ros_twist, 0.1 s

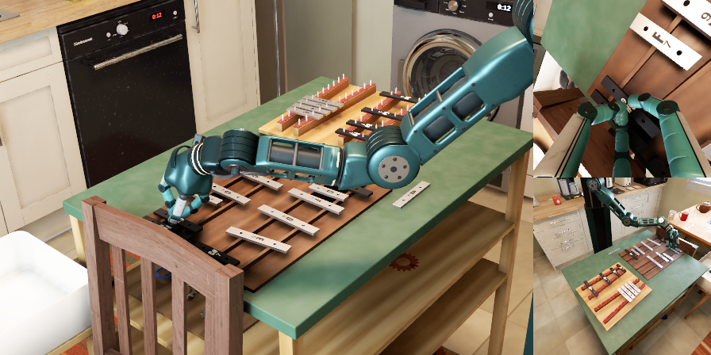R 461 533 40, 38 24 -89, -76 -47 -45, 5, tips 0 -2 149, 16 9 152, -11 6 153. Base. Camera -758 879 802, 80 -36 -48, -43 -90 -5

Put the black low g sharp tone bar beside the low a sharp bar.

twist: {linear: {x: 0.022, y: -0.009, z: 0.112}, angular: {x: 0.28, y: -0.28, z: -0.08}}
gripper: {position: 0.000}
thumb: {thumb_x: 0.000, thumb_y: 0.000, thumb_z: 0.000}
index: {index_x: -0.010, index_y: -0.010, index_z: 0.000}
middle: {middle_x: 0.014, middle_y: -0.005, middle_z: -0.005}
cmd_vel: {linear: {x: 0.000, y: 0.000}, angular: {z: 0.00}}
